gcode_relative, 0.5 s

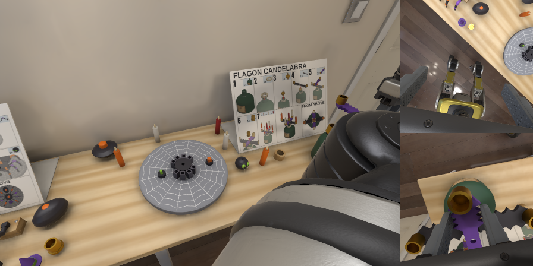R 4 -709 992, -1 4 -100, 46 89 3, 41. L 399 64 1299, 0 0 -100, 0 -100 0, 110. Base. Head -48 41. Camera 96 -63 1316, 50 -56 -66, -74 -67 0

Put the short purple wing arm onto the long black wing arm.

T1 G91 G1 X0.3 Y-1.7 Z-16.3 A2.2 B0.5 C-0.1 S33.3
